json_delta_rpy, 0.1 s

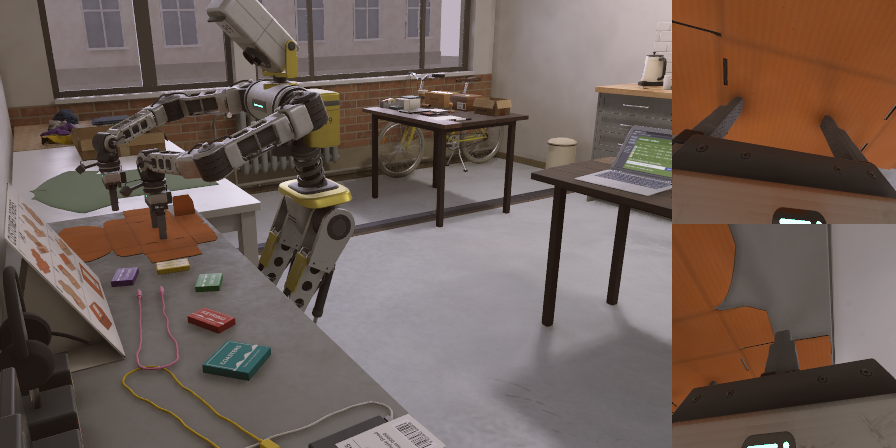R 529 -256 40, 0 0 -100, -1 -100 0, 0. L 438 -25 15, 1 0 -100, -1 -100 0, 109. Base. Camera 713 1693 563, -43 -85 -31, -89 46 -2

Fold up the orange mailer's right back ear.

{"right": {"position": {"x": 1.6, "y": 0.0, "z": -7.6}}, "left": {"grip": 1.00}}
